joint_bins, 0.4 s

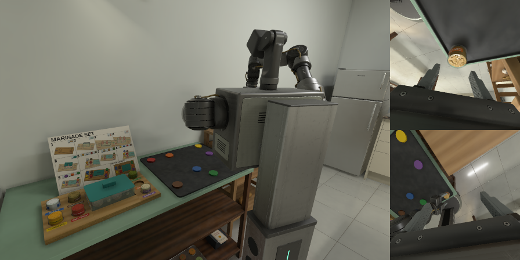R joints 133 25 -129 88 -74 39 145, 560 -281 1178, 0 0 -100, 0 -100 0, 110. L joints 78 -10 -100 77 -55 -1 70, 431 -179 863, -12 -41 -90, 97 -26 -1, 66. Torso joints 764. Base. Camera -564 490 1402, 90 -31 -30, -31 -95 3

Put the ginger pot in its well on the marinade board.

128 129 128 128 128 128 128 255 127 127 128 126 129 129 127 154 128 128 128 128
